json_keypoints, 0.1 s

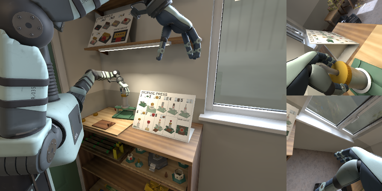R 474 -208 511, 0 0 -100, 100 0 0, 81, tips 13 -10 103, 18 89 104, 3 90 105, -11 90 102. L 383 577 216, 0 0 -100, -64 76 0, 50, tips 11 -8 104, 20 -71 105, 5 -70 105, -9 -36 47. Base. Camera 297 -560 507, 21 94 -26, 97 -23 -5
{"right": {"points": [474.5, -207.6, 630.7, 423.9, -207.7, 510.8, 524.5, -207.7, 510.6], "thumb": [12.5, -10.3, 103.3], "index": [17.8, 89.0, 104.3], "middle": [3.3, 89.6, 105.3], "ring": [-10.6, 89.9, 102.2]}, "left": {"points": [383.2, 577.0, 336.5, 360.5, 604.1, 216.5, 405.6, 550.6, 216.4], "thumb": [11.1, -8.2, 104.2], "index": [19.9, -71.0, 105.3], "middle": [4.8, -70.4, 105.1], "ring": [-8.9, -35.6, 46.9]}, "base": [0.0, 0.0, 0.000]}

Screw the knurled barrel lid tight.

{"right": {"points": [474.2, -207.7, 630.9, 423.6, -207.8, 511.0, 524.2, -207.8, 510.8]}, "left": {"points": [382.2, 576.6, 336.4, 363.7, 598.1, 216.5, 400.2, 555.5, 216.4], "thumb": [11.6, -12.2, 104.2], "index": [19.9, -68.1, 105.4], "middle": [4.8, -67.9, 105.1], "ring": [-8.9, -36.5, 46.9]}, "base": [0.0, -0.1, 0.000]}
